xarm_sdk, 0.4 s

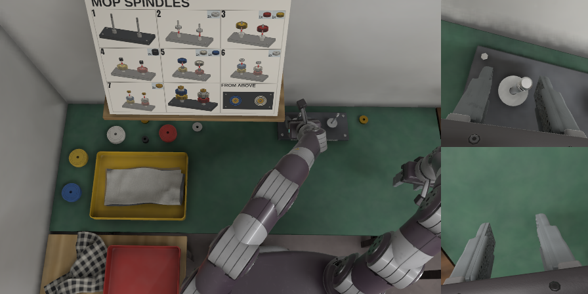R 318 -419 131, -1 0 -100, 26 96 0, 49. L 574 -143 51, 61 0 -80, -1 -100 -1, 50. Base. Camera 79 144 1287, 32 -2 -95, -8 -100 -1
right.set_servo_cartesian([318.4, -419.5, 131.5, 179.9, -0.4, 164.7])
right.set_gripper_position(446)
left.set_servo_cartesian([574.0, -142.9, 51.3, -179.5, -37.3, -0.9])
left.set_gripper_position(452)
base.move(0.0, 0.0, 0.0)

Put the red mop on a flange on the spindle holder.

right.set_servo_cartesian([318.3, -419.4, 131.5, 179.9, -0.4, 164.7])
left.set_servo_cartesian([557.9, -142.6, 54.6, -179.5, -37.3, -0.8])
base.move(0.1, -0.1, 0.0)
